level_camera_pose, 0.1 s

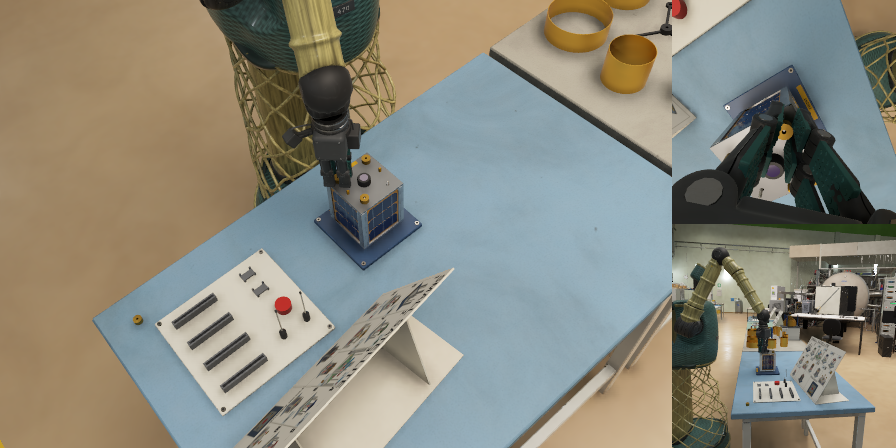R -80 1011 814, 0 100 1, 13 -1 99, 13. Base. Camera 2056, -7 82 57, 100 8 0
R480753453500600501513499599013 B500500500

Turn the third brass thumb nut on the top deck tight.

R480751453500600501510499599023
